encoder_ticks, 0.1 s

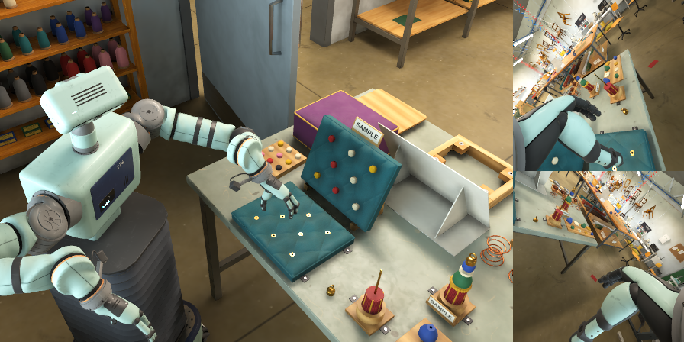R joints 55 120 -35 130 114 -65 60, 403 -355 311, 0 0 -100, 100 0 0, 81, tips 13 -10 103, 18 89 104, 3 90 105. L joints 72 36 -31 104 95 -141 111, 550 114 274, 0 0 -100, -100 -7 0, 65, tips 13 0 105, 18 -77 106, 3 -78 105. Torso joints 241. Base. Camera 863 -737 1255, -30 67 -68, 92 40 -1
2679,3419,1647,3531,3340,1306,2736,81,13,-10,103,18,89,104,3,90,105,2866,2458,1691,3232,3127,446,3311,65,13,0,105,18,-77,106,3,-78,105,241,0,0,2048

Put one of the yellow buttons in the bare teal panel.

2680,3421,1647,3531,3342,1306,2735,81,13,-10,103,18,89,104,3,90,105,2818,2558,1684,3313,3156,464,3360,44,13,-12,105,18,-66,106,4,-66,105,240,0,0,2048
